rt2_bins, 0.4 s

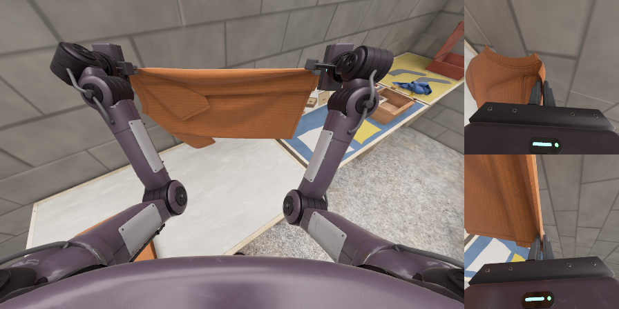R 668 -278 550, 91 0 -42, 42 1 91, 4. L 665 329 550, 90 1 -43, 43 0 90, 5. Base. Head 0 52. Camera 132 3 784, 61 0 -79, 0 -100 0

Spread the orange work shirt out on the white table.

0 128 126 128 128 128 128 255 128 126 128 128 128 128 255 134 39 173 128 128
